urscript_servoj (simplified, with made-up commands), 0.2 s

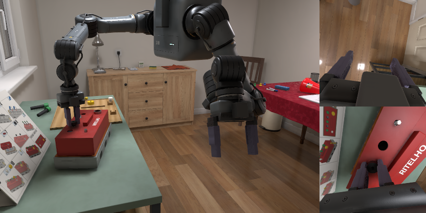R joints 89 4 -109 73 -71 5 58, 514 -7 146, 0 0 -100, -98 -20 0, 25. L joints -26 18 41 134 46 -108 9, 221 595 226, 16 41 -90, 98 -19 9, 94. Torso joints 574. Base. Camera 634 980 511, -45 -84 -31, -88 47 1
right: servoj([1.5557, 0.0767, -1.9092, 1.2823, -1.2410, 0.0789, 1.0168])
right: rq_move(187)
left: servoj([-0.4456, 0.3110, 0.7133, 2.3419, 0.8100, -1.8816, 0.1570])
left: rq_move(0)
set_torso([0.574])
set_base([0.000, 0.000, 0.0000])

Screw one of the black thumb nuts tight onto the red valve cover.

right: servoj([1.5460, 0.0837, -1.9038, 1.2878, -1.2355, 0.0616, 1.4737])
right: rq_move(204)
left: servoj([-0.4455, 0.3083, 0.7122, 2.3405, 0.8113, -1.8769, 0.1546])
set_torso([0.576])
